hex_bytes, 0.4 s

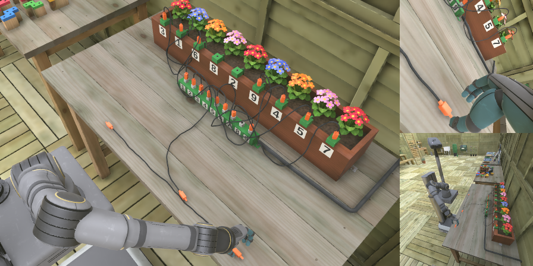R 110 984 356, 17 97 -17, 73 -1 68, 39, tips 13 13 104, 18 65 106, 3 65 105. Base. Camera 1035, 0 79 61, 100 0 0

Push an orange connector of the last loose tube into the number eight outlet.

8617FF8758008008009E08048398027F67B78007FE7B8804800800800
